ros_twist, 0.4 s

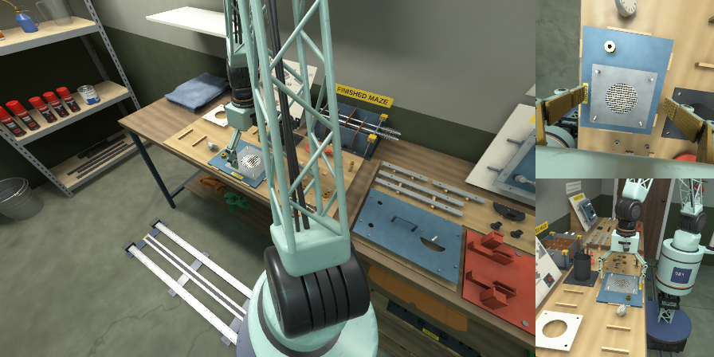R 477 -395 50, 0 0 -100, 0 -100 0, 176. Base. Camera 22 145 678, 37 -56 -74, -83 -55 0

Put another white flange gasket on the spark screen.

twist: {linear: {x: 0.227, y: -0.138, z: 0.020}, angular: {x: 0.00, y: 0.00, z: 0.00}}
gripper: {position: 0.176}
cmd_vel: {linear: {x: 0.000, y: 0.000}, angular: {z: 0.000}}
